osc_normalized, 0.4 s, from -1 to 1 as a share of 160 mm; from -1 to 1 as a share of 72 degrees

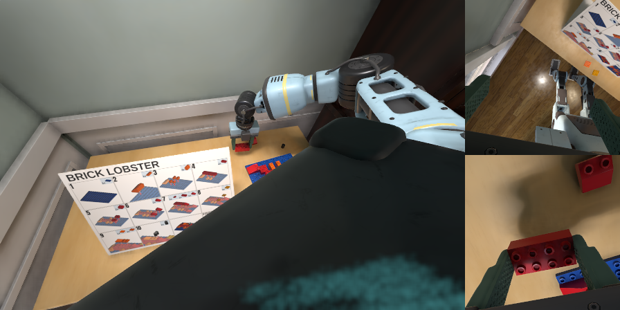R 497 -337 56, -2 5 -100, -44 -90 -4, 62. L 371 332 633, 0 0 -100, 0 -100 0, 110. Base. Head -35 54. Camera 149 -42 613, 48 -34 -81, -58 -82 0

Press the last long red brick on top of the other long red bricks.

[-0.661, -0.276, 0.076, 0.042, 0.021, 0.085, 0.05, 0.000, 0.000, 0.000, 0.000, 0.000, 0.000, -1.00, 0.000, 0.000, 0.000, 0.000, 0.000]
